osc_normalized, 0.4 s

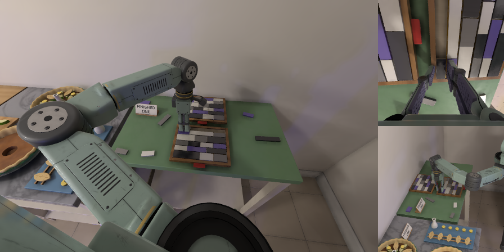R 629 207 836, -9 -2 -100, -96 -26 9, 28. Base. Head 22 48. Camera 229 29 1314, 62 25 -74, 37 -93 0

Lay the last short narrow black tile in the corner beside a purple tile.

[0.000, -0.001, 0.095, 0.000, 0.000, 0.000, 0.52, 0.000, 0.000, 0.000, 0.000, 0.000]
